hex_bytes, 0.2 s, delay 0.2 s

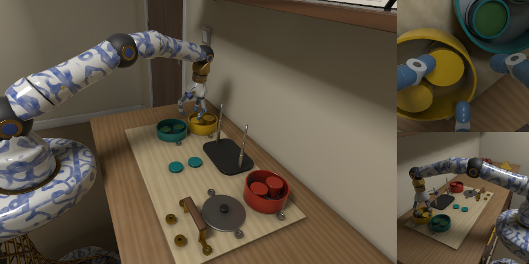R 0 497 919, -13 99 1, -66 -10 75, 63, tips 0 -40 147, 34 19 147, -35 20 146. Base. Camera 589, 3 54 84, 100 -5 0

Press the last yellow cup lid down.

7E983E8507B47B47BF8D1800800800800800800800800800800800800
